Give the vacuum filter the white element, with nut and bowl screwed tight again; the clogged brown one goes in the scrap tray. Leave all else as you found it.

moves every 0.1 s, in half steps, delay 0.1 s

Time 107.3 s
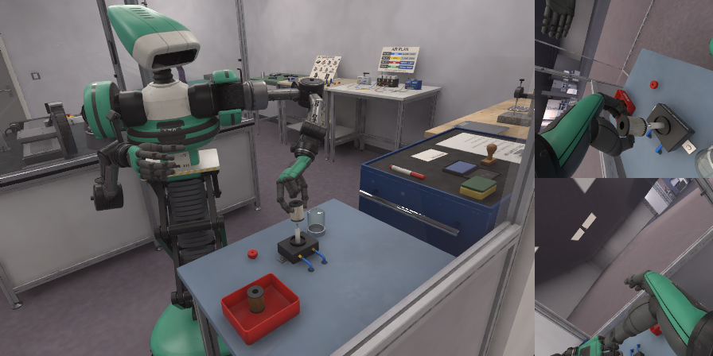C524 R443566436600504504504492400096t515488623i521606624m504606625r487607622l472604602e353625506 L517616449519590461590500544031t515476624i525429626m505431625r490457556l478458551e541556558

Lt501487497
Lm500505498
hold
hold
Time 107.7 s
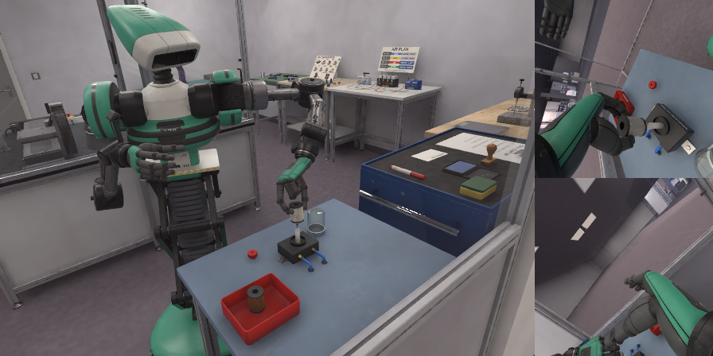C524 R443566436600505504504492400096t515488623i521606624m504606625r487607622l472604602e353625506 L517616449519590461590500543031t515476624i524429626m506431625r490457556l478458551e541556558

L500508500
L500518500
L500524500
L500526500
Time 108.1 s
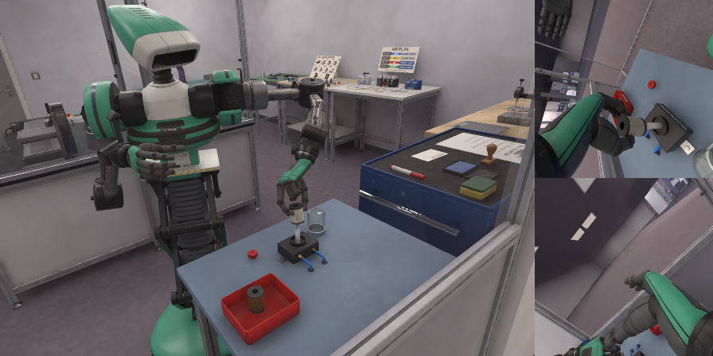C524 R443566436600505504504492400096t515488623i521606624m504606625r487607622l472604602e353625506 L517618449519590461590500543031t515476624i524429626m506431625r490457556l478458551e541556557

L499526498
L500526500
L503524500
L503520500
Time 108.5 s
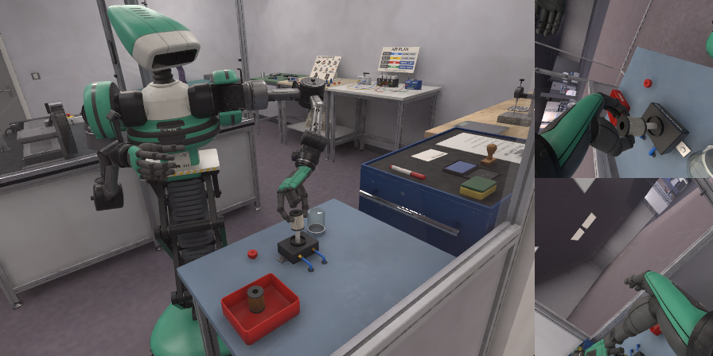C524 R443566436600505504504492400096t515488623i521606624m504606625r487607622l472604602e353625506 L517624449519590461590500543031t515476624i524429626m506431625r490457556l478458551e541556556

hold
L501504502
hold
hold
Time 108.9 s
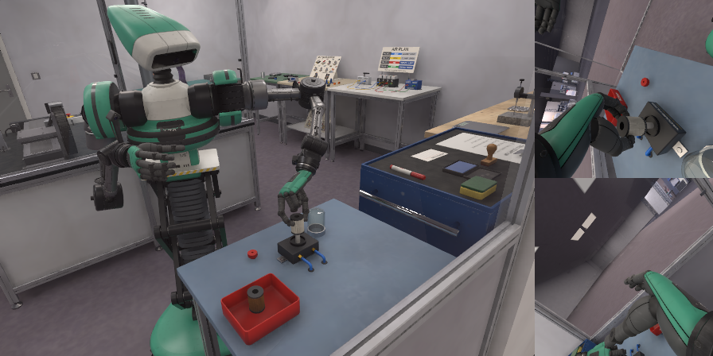C524 R443566436600504504504492400096t515488623i521606624m504606625r487607622l472604602e353625506 L517626449519590460590500543031t515476624i524429626m506431625r490457556l478458551e541556555

L500512500t501484496i498511497m500506498
L499526498t501487497i498510498m501504499
L499536498t501486497m501505499
L502538499t501487497
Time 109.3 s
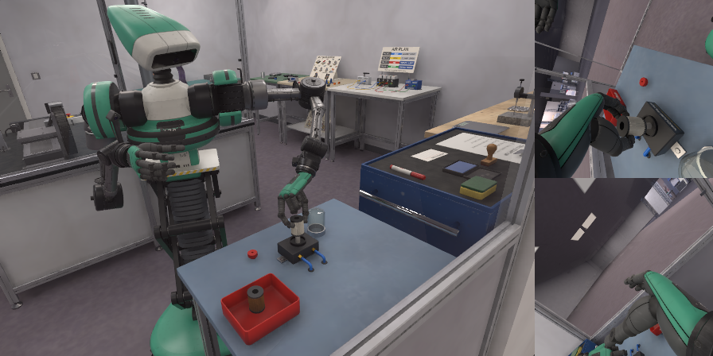C524 R443566436600504504504492400096t515488623i521606624m504606625r487607622l472604602e353625506 L517629449519590461590500543031t515476624i524429625m506431625r490457556l478458551e541556554

L501532502m500505498
L498522501
L500510500t501485496m500506497
L501504502t502483495i498511497m500507497
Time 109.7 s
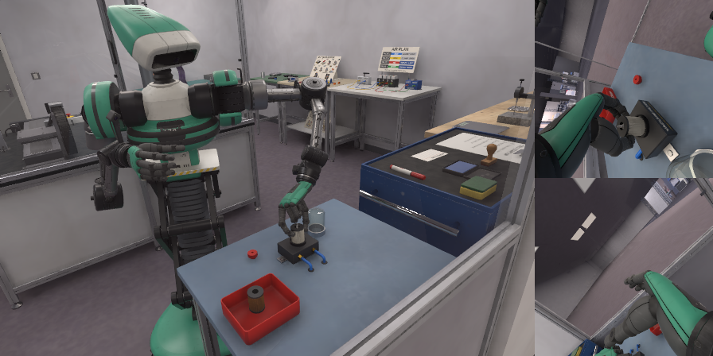C524 R443566436600505504504492400096t515488623i521606624m504606625r487607622l472604602e353625506 L517635449519590461590500543032t515476624i524429626m506431625r490457556l478458551e542556552

Lt501484496i499510497m500506498
Lt502483496i499511497m500507498
Lt501486497i499509498m500506498
L498500501500498500500t501495500i499503500m500502500
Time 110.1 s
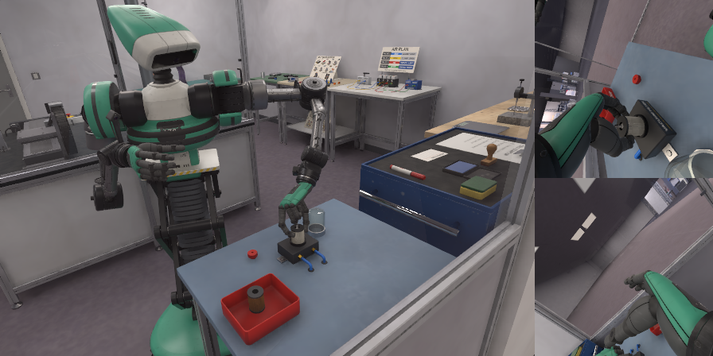C524 R443566436600504504504492400096t515488623i521606624m504606625r487607622l472604602e353625506 L517635449519590460590500543031t515476624i524429625m506431625r490457556l478458551e542556551

L498500501500494500500t500501500i499499500m500499500
L500500500500492500500t500501500i500498500
L500500500500492500500t501501500i500498500m500498500
L500498500500492500500t501502500i500498500m500498500
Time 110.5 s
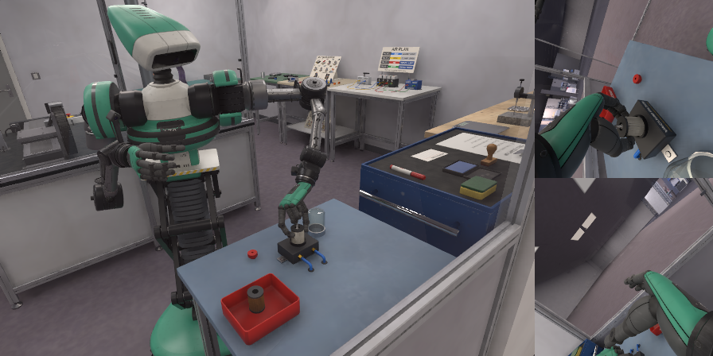C524 R443566436600505504504492400096t515488623i521606624m504606625r487607622l472604602e353625506 L517636449520590461589500546035t514478624i523427625m506429625r490457556l478458551e542556552

L499496498500490500500t501506500i500495500m500494500r500501501l500501501
L499484498501482502500t500507500i500494500m500493500r500501502l500500503
L499470498505474504500i500496500r500502506l500501503
L496450498509460508500r500501504l501502505
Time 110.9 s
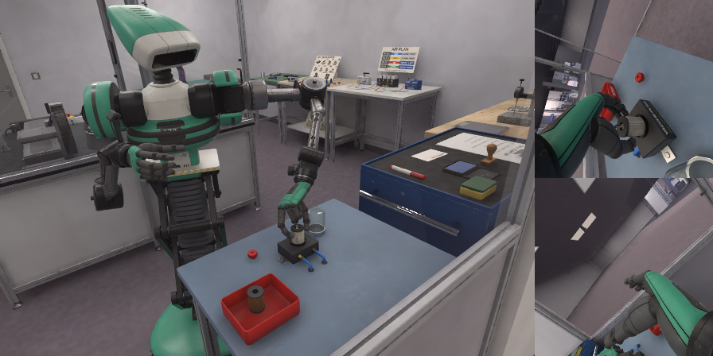C524 R443566436600505504504492400096t515488623i521606624m504606625r487607622l472604602e353625506 L517635449523590463585500553045t515483624i523422625m506423625r490458557l478458552e541556553

L492438496511446512500r500502504
L476442495512436513500r500502503l500500503
L462456493511432514500r500501503l500500502
L440478490508432517500l500500502
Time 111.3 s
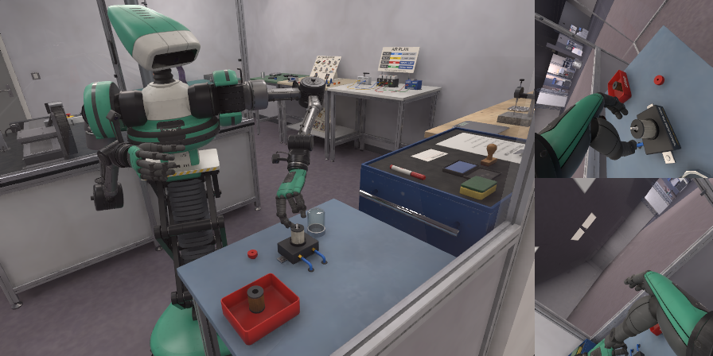C524 R443566436600504504504492400096t515488623i521606624m504606625r487607622l472604602e353625506 L515624449527594479562500578050t515486624i523421625m506421625r490461563l479460557e541556555

L420500488506434518500
L405516487506434518500r500499501e505486398
L396524486505430519500r500499501e496484372
L405532487502428519500r500499501l501501501e483492365
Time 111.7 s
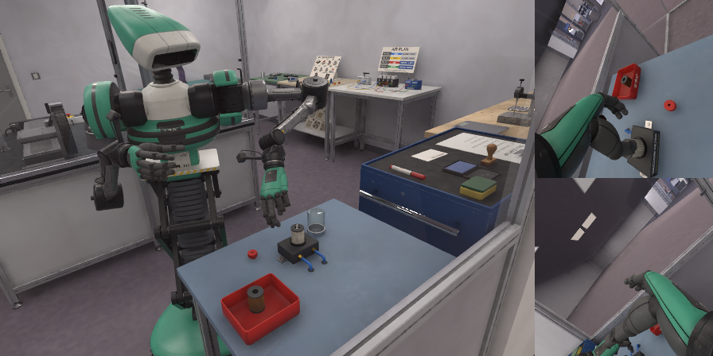C524 R443566436600505504504492400096t515488623i521606624m504606625r487607622l472604602e353625506 L501623448522597495520501598050t515486624i523421625m506421625r490460565l478460559e542554542

L427548493500426520500e477506380
L456560495497426520500
L482570499496430518500
L494560499494440515500
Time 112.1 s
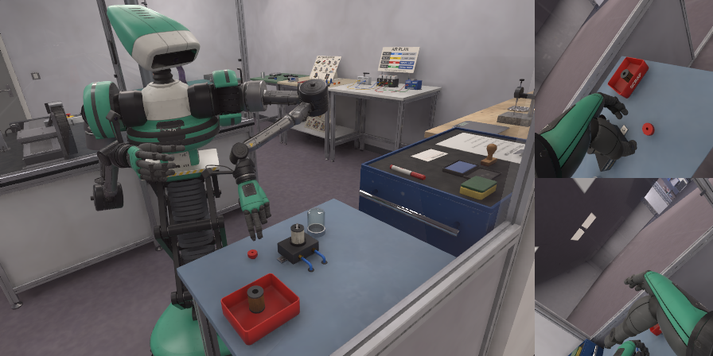C524 R443567436600505504504492400096t515488623i521606624m504606625r487607622l472604602e354625506 L485632446509600502469501595050t515486624i523421625m506421625r490460566l479461560e538555518

L501546502496458511500
L501528502498474507500
L500514500
L500504500498496501500
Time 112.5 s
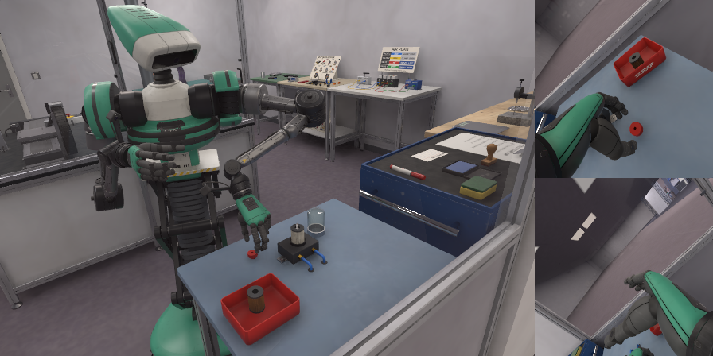C524 R443566436600505504504492400096t515488623i521606624m504606625r487607622l472604602e354625506 L484642446501600501441500581050t515486624i523421625m506421625r490460566l479461560e535561511

L500500500
hold
hold
L497510500t500495500i500505500m500505500
L496520498
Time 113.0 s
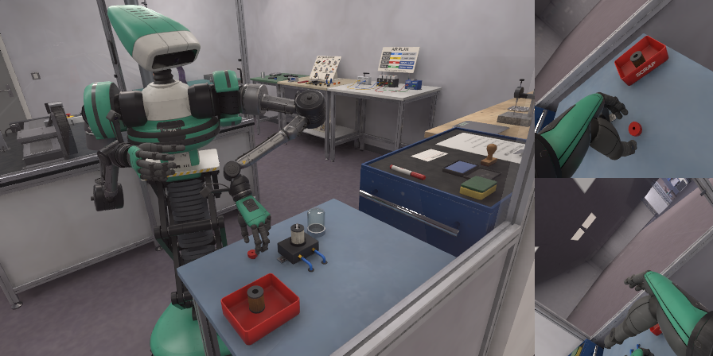C524 R443566436600505504504492400096t515488623i521606624m504606625r487607622l472604602e354625506 L484642446500600500439500580050t515486624i523421625m506421625r490460566l479461560e535561511

L496528498t500499500i500501500m500501500
L499528498t500494499i500502499m500502499l500500499e492508489
L500526500t500498500i500502500m500501500e493504490
L500518500500500500500t500495500i500503500m500503500
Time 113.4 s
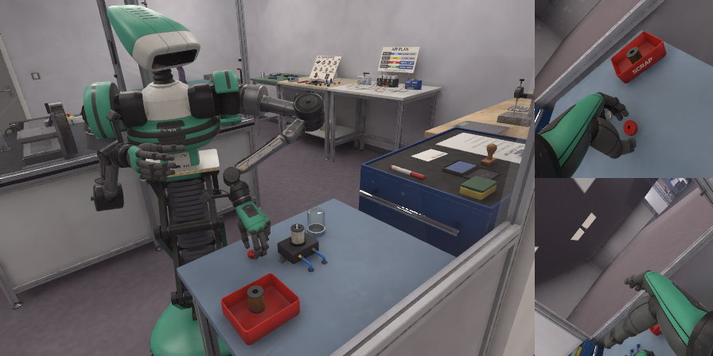C524 R443566436600505504504492400096t515488623i521606624m504606625r487607622l472604602e354625506 L484647446500600500440500580042t515481624i523425625m506425625r490460566l479461560e533563509

L501512502t501488498i500507500m500507499r500500497l500500498
L500506500t500501500i501500500m500500501r500500501l500500501
Lm500498500l500500501
Lt499508501i500496500
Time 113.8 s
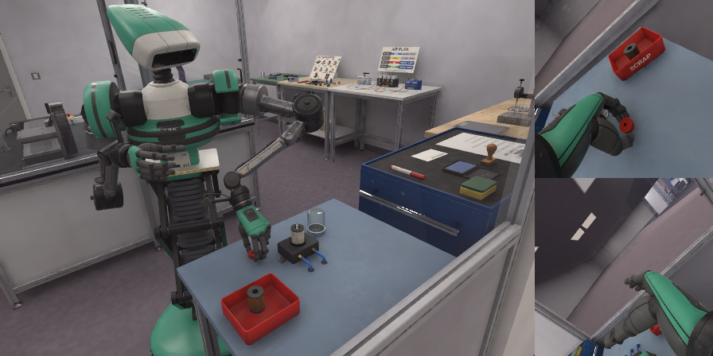C524 R443566436600505504504492400096t515488623i521606624m504606625r487607622l472604602e353624507 L484650446500600500440500580028t516473623i524430625m506430625r491460564l479461558e533564508

Lt500503500m500498500
Lt500501500
Lt500496500i500502500m500502500
Lt500491500i500508500m500508500
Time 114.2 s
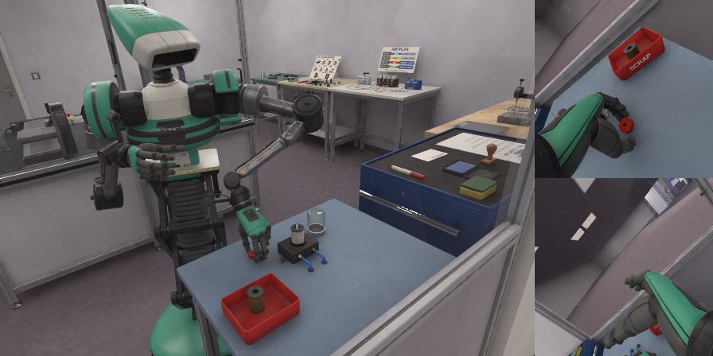C524 R443566436600505504504492400096t515488623i521606624m504606625r487607622l472604602e353624507 L484650445500600500440500580039t515480624i524426625m506426625r491460566l479461560e533564508

Lt500498500i500501500m500501500
Lt501492498i500503499m500503499r500500498l500500499
Lt500498500i500504500m500504500r499500500l500499500
Li500503501m500504501l500500501
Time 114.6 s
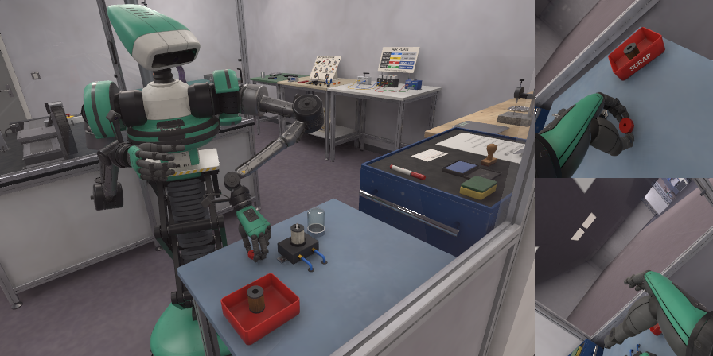C524 R443566436600505504504492400096t515488623i521606624m504606625r487607622l472604602e353624507 L484650445500600500440500580026t515472623i524431625m506431625r490460566l479461559e533564508

Lt500504501i500497501m500504501l500500501
Lt500496499i500501499m500501499
Lt501487497i499506498m500504497r500500497l501500497
Lt502478494i499512497m500509496
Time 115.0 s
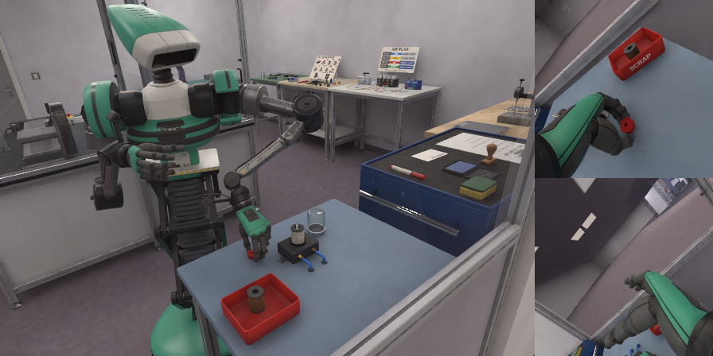C524 R443566436600505504504492400096t515488623i521606624m504606625r487607622l472604602e353624507 L484650445500600500440500580024t515472624i524431625m506435625r490460566l478461560e533564508

L500498500500498500500i499512497r500500497
L500486500500488500500r500500497l501500497
L500472500500476500500i498512497
L503452500500460500500r500500497l500500498
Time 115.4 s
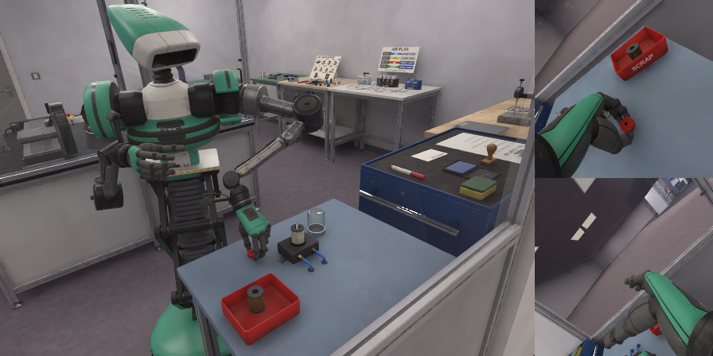C524 R443566436600505504504492400096t515488623i521606624m504606625r487607622l472604602e353624507 L484649445500600500435500576020t515470624i525432625m507437624r490460562l479461556e532564508

L508436501502446499500r500499497l500500498
L526426505503434500500e492482483
L548422507503430500500r500499497l500499498e502474496
L569424508502428499500
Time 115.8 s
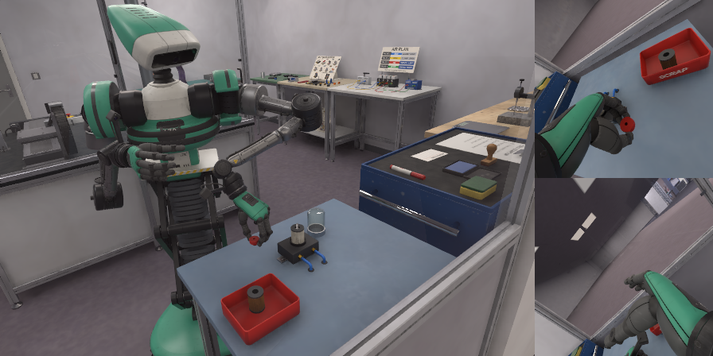C524 R443566436600504504504492400096t515488623i521606624m504606625r487607622l472604602e353624507 L487636446500600500411500546020t515470624i524432625m507437624r490459559l479461553e531562505

L583428510502430499500
L590432512502430499500r500499499l500499499
L590436512502430499500
L583450510502428499500
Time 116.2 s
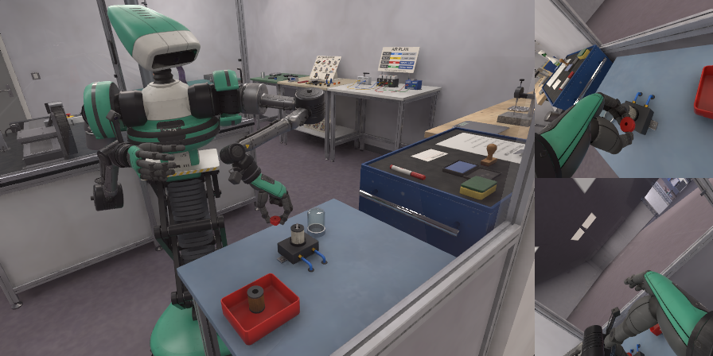C524 R443566436600504504504492400096t515488623i521606624m504606625r487607622l472604602e353625506 L503621448500600500400500499020t515470624i524432625m507437624r490458557l478459552e534558509

L570468507502428499500m499506498r500499499l500499499e501488502
L548500504503432500500e496498491
L527526502502438499500e490506480
L510538503502454499500e489506478
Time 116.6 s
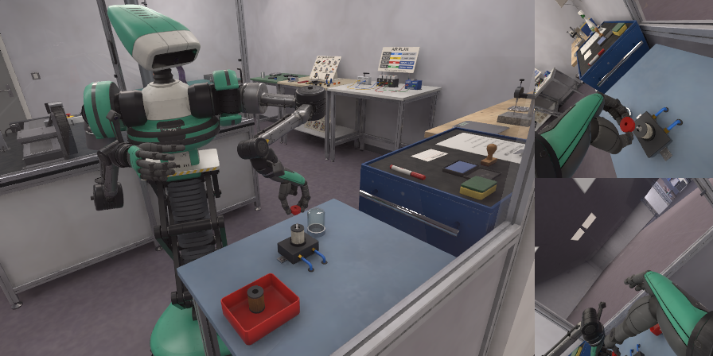C524 R443566436600505504504492400096t515488623i521606624m504606625r487607622l472604602e353624506 L516618450500600500412500452020t515470624i524432625m506437624r490457556l478458551e535556510

L503530500500470500500e490496480
L500514500500484500500
L498506501
hold
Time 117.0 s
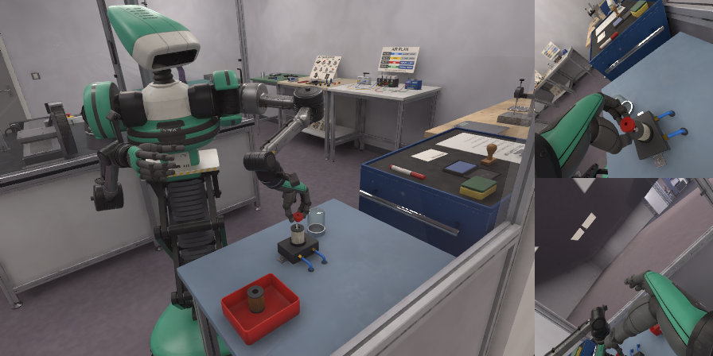C524 R443566436600505504504492400096t515488623i521606624m504606625r487607622l472604602e354625506 L517623450500600500424500435020t515470624i524432625m506437624r490457556l478458551e533556506

hold
hold
L497502500
L494506499
L496508498
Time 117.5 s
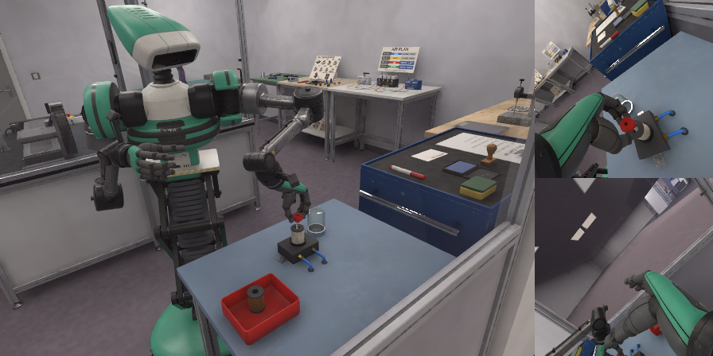C524 R443566436600504504504492400096t515488623i521606624m504606625r487607622l472604602e354625506 L516623450500600500423500436020t515470624i524432625m506437624r490457556l478458551e533556506

L499510498
L500508500
L498506501
L500504500
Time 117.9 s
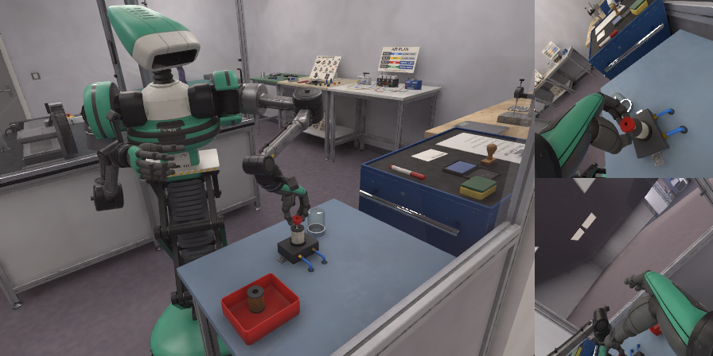C524 R443566436600505504504492400096t515488623i521606624m504606625r487607622l472604602e354625506 L516625449500600500423500436020t515470624i524432625m506437624r490457556l478458551e532557506

L500506500
hold
hold
hold
